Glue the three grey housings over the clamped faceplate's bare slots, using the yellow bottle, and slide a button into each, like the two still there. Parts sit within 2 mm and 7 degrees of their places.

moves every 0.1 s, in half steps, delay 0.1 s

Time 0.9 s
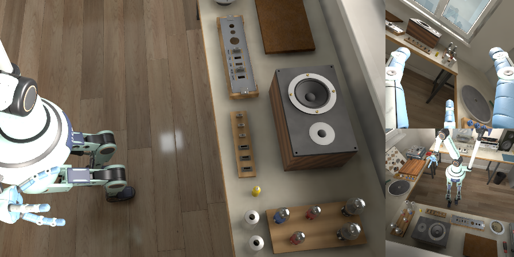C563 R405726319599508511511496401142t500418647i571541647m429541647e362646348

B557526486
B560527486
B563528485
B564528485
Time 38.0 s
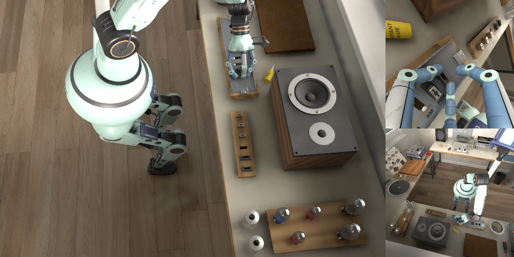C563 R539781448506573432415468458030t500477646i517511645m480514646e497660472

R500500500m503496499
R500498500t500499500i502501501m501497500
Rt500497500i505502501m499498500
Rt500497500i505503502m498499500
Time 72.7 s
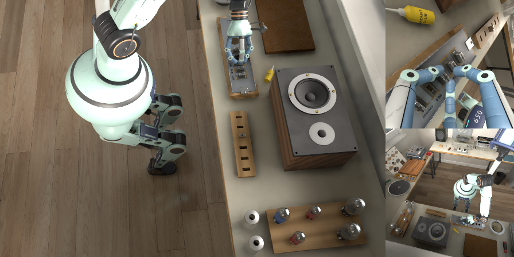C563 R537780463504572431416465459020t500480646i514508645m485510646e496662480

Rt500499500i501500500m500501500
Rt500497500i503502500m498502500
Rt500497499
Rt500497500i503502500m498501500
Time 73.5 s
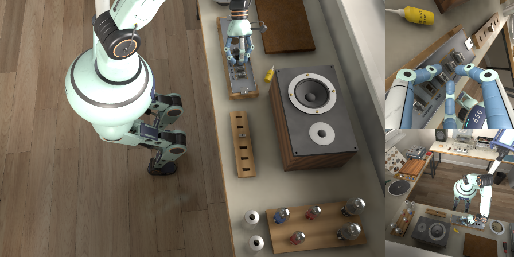C563 R537779463504572431416465459029t500476646i518510645m481512646e496662480

R501464478
R503468455i501501500
R504476422
R503482396
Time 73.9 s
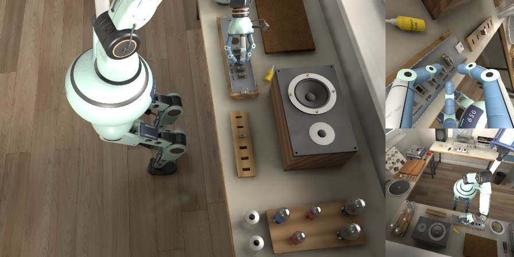C563 R537772458504572431416465459033t500475647i521512646m478512647e492657475

R502490384
R503496379
R502498377497500499500
R502500377
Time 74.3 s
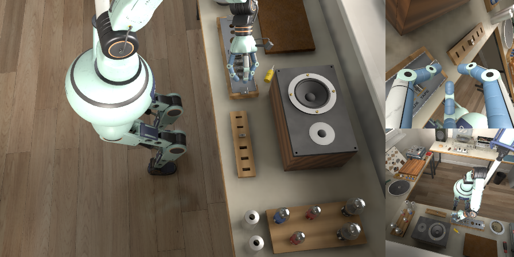C563 R538770434504572431416465459033t500475647i521512646m478512647e490652463

R503504375
R504506377
R503514385
R503522401
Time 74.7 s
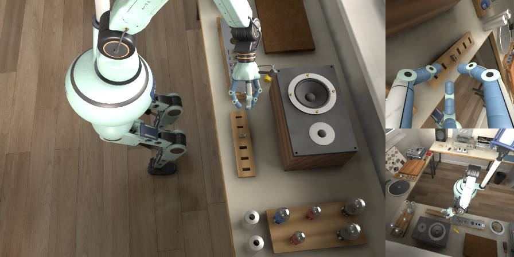C563 R539770410504571430416465459033t500475647i521512646m478512647e491652452

R502528434
R500528465
R501520487
hold
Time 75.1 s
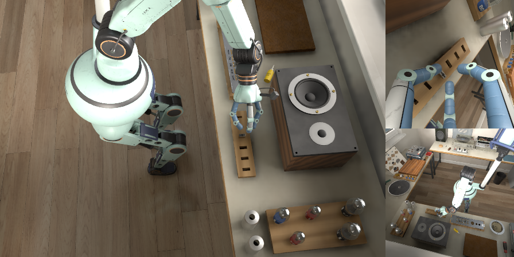C563 R539775391504571430416464460033t500475647i521512646m478512647e495656445

hold
R500500500
R499502498
R492512492
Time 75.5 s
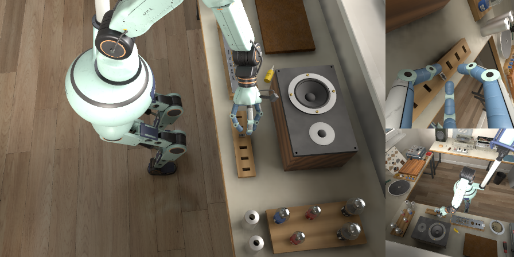C563 R539776391504571430416465459033t500475647i521512646m478512647e496656444

R484522487
R484526487
R487524490
R493524494
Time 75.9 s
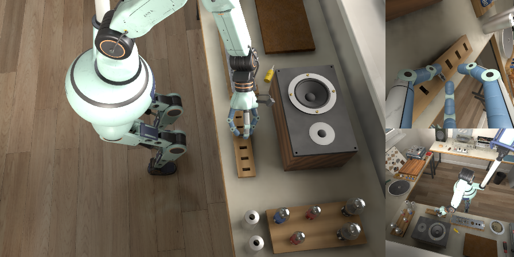C563 R536781388504571430416465460033t500475647i521512646m478512647e498658443

R497522499t500506500i497498501m505497500
R500512500
R501506502i496498500
Rt500503499i497498499m504498499
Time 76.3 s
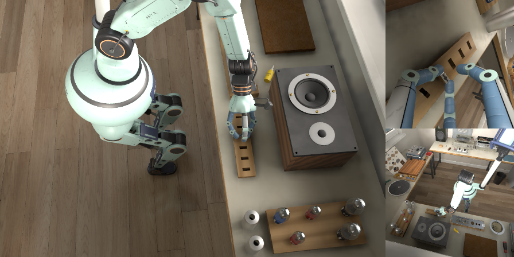C563 R536784388504571430416465460026t500480647i519511647m482510647e500661442

Rt500504498i495497497m506496497
Ri496498498m505496497
Rt500505498i496498498m506495497
Rm504495498
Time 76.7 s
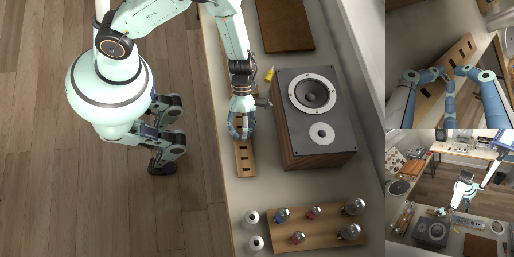C563 R536785388504571430416465459021t500481646i514508645m484511646e501661442

hold
R500496500
R498478501
R499456503
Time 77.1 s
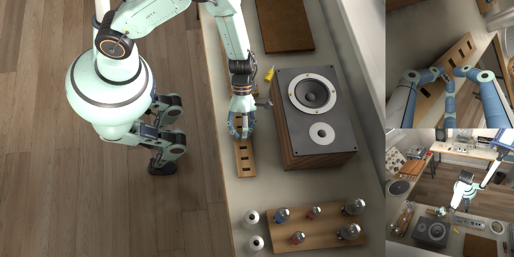C563 R536784388504571430416465459019t500481646i513508644m484511647e500661442

R501436513
R500426526
R501432548
R502446571
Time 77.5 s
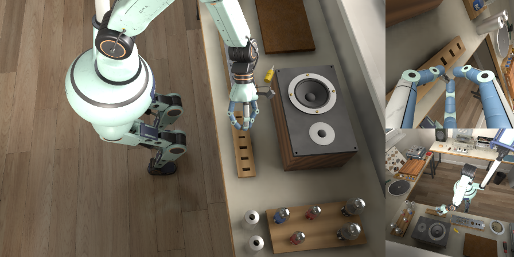C563 R536772391504571430416465459019t500481646i513508644m484511647e491652445

R502462597498500501500
R502476617t500504499m504494498
R501490624500500500500
R502498626
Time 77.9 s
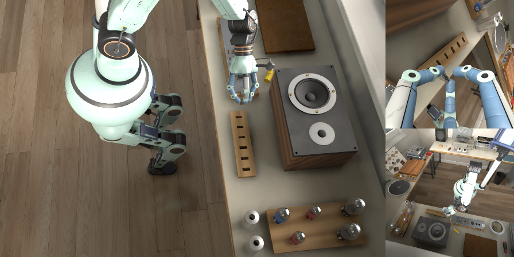C563 R536762415505570429416465459019t500481647i513508644m484511647e484647454

R502500627
R503502629500498500500
R502504627t500503499i501500501m503495498
R504508627i501501501m502495498
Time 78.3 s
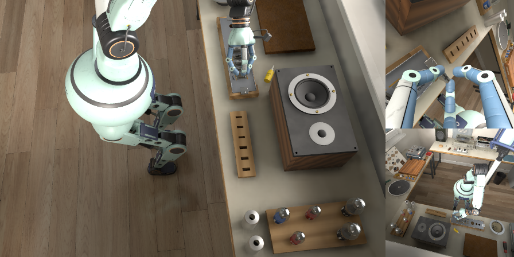C563 R536762443506570429416465458019t500481647i513508644m484510647e485649465

R504518620i502501501
R503528608t500502499m502496499
R501538578i502501501m502497499
R499542544
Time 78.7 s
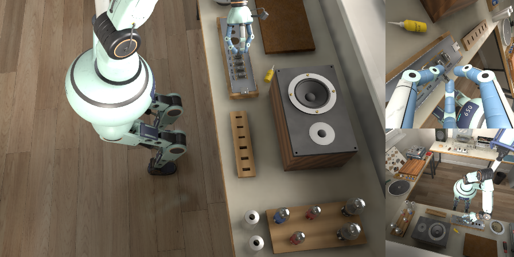C563 R536766467506570429416465458021t500480647i514508645m483510647e488655477

R501538517t500504498i499500500m503496498
R500528504i498499499m504495498
R500514500
Rm505495497
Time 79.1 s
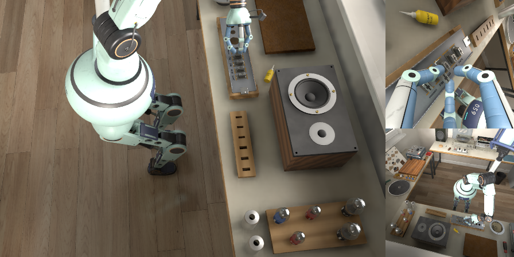C563 R536773471505570429416465458021t500481646i514508645m483510647e492660482

Rt500504499
Ri499499500
R500502500m504495498
R502504499503502503500
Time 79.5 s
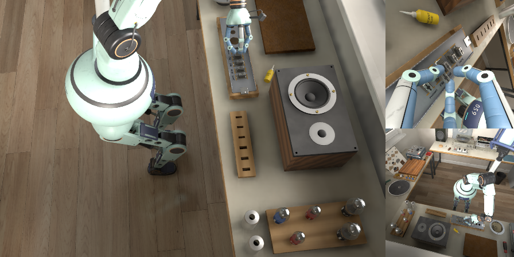C563 R536773471505571429416465458020t500481647i513508645m484510646e493660482

R504504498506502504500
R502504499503502503500i501501501m502496499
R500506500t500503499i502501501
R500506500t500502499i503501501m502497499
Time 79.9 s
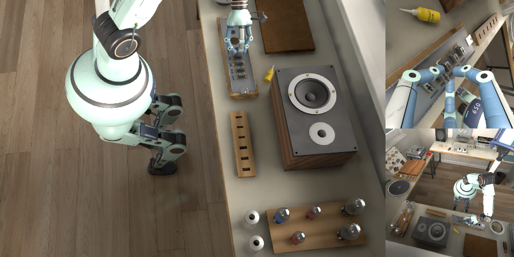C563 R537775471503572431416464459020t500481647i513508645m483510647e493661482

R500506500i502501500m502497499
R500508500i502501500
R500510500t500502499
R500510500t500503499i499500500m503496498
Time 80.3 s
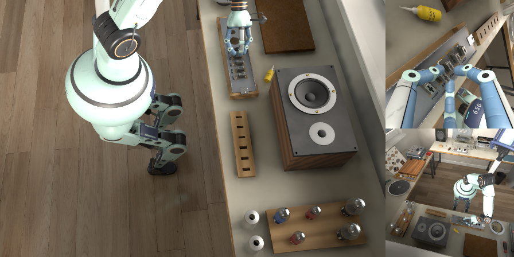C563 R537776471503572431416464459022t500481647i515509646m483510647e494662482

R500510500t500504498i498499499m505495497
R500510500t500505498i497498499
R500510500
R500510500m504495498
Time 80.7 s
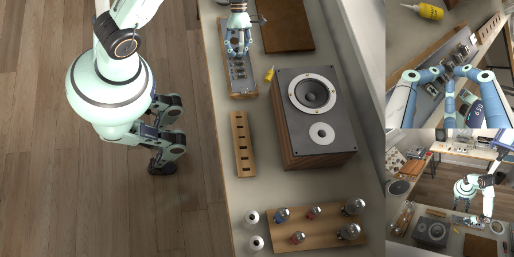C563 R537778471503572431416464459020t500481647i514508645m484510647e495663483

R500510500
hold
R500498500
R499498498
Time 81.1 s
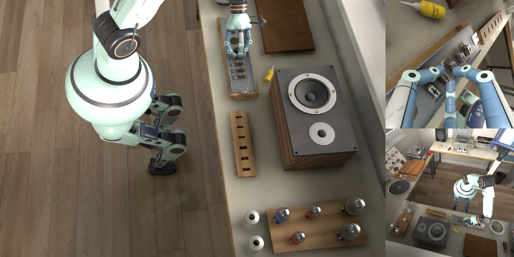C563 R537780471503572431416464459019t500481646i513507645m485511646e496664483

hold
hold
hold
Rm503494498
Rt500503499m502495499
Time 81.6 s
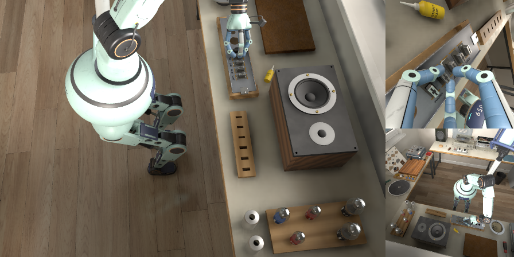C563 R537779471503572431416464459019t500481646i513507645m484511647e496664483

R500498500t500501500m501499500
Rt500499500i501501500m499501500
R500498500t500497499i503502500m498502499
Rt500495499i505503500m496502499
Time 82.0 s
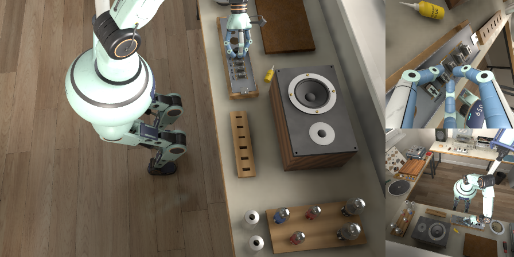C563 R537779471503572431416464459021t500480647i513507645m483511647e495664483

Rt500496500
Ri504502501
R500494500t500496500i506504501m496502500
R502472499499502498500t500496500i506504501
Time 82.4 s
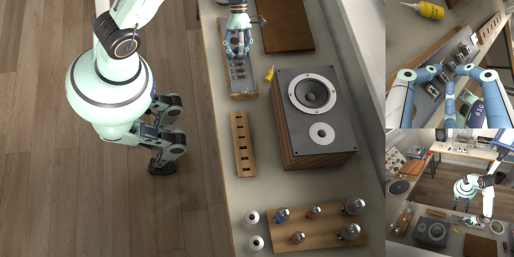C563 R537779471503572431416464459030t500476646i517510645m479513646e495663483

R504454498499506494500t500497500i505503501m497501500
R511456495495518483500
R522470491488534468500i502501501
R531486487485548454500
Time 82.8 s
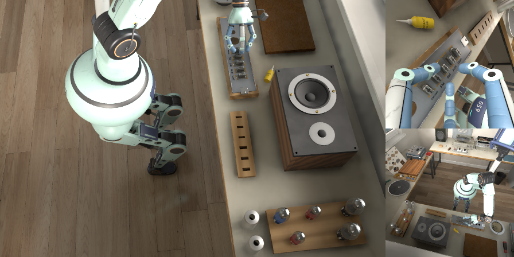C563 R538771470503571430412469465039t500472646i523513646m476514646e493660481

R536496482483556444500
R538502482481562441500
R540502481481564436500
R541502480481564436500
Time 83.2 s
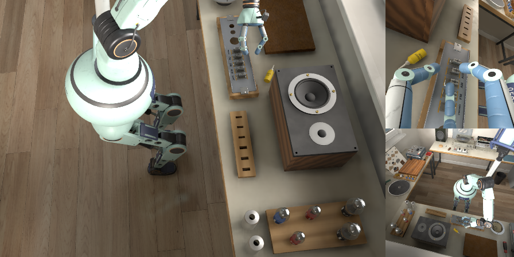C563 R545769467498562422400504506040t500472646i524514647m476514646e499667483

R540502481480564439500
R540502481480564439500
R541502478479564437500
R543502477479564437500
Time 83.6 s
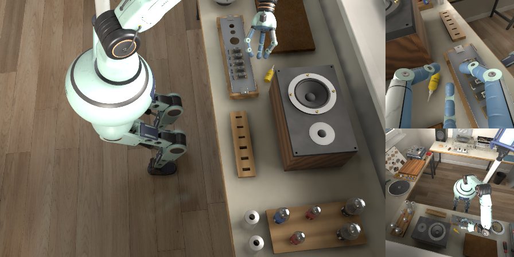C563 R553769462485554417427550546040t500472646i524514647m476514646e507677483

R541502478480562439500
R539500479481564436500
R537508480483560440500
R530532483485548454500
